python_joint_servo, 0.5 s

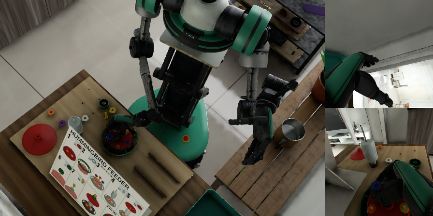R joints 17 -1 -41 78 -48 -98 155, 498 -128 81, 71 -18 -68, -23 -97 1, 14, tips 15 26 124, 15 66 125, 7 45 63, -10 43 56, -22 42 51. L joints 51 23 12 121 24 -88 110, 530 322 673, 83 -55 10, -55 -78 31, 96, tips 15 12 123, 21 -106 124, 4 -106 125, -13 -107 122, -28 -104 102. Torso joints 376. Base. Camera 1011 224 1628, -43 -13 -89, -47 88 10
right.servo_j([0.304, -0.015, -0.717, 1.355, -0.830, -1.718, 2.709])
right.gripper.move(0.014)
right.move_thumb(0.015, 0.026, 0.124)
right.move_index(0.015, 0.066, 0.125)
right.move_middle(0.007, 0.045, 0.063)
right.move_ring(-0.010, 0.043, 0.056)
right.move_little(-0.022, 0.042, 0.051)
left.servo_j([0.885, 0.402, 0.211, 2.103, 0.418, -1.534, 1.922])
left.gripper.move(0.096)
left.move_thumb(0.015, 0.012, 0.123)
left.move_index(0.021, -0.106, 0.124)
left.move_middle(0.004, -0.106, 0.125)
left.move_ring(-0.013, -0.107, 0.122)
left.move_little(-0.028, -0.104, 0.102)
torso.move(0.376)
base.move(0.000, 0.000, 0.000)

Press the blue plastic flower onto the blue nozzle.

right.servo_j([0.308, -0.026, -0.712, 1.313, -0.826, -1.697, 2.725])
right.gripper.move(0.000)
right.move_thumb(0.017, 0.044, 0.119)
right.move_index(0.017, 0.050, 0.121)
right.move_ring(-0.011, 0.043, 0.055)
right.move_little(-0.021, 0.041, 0.052)
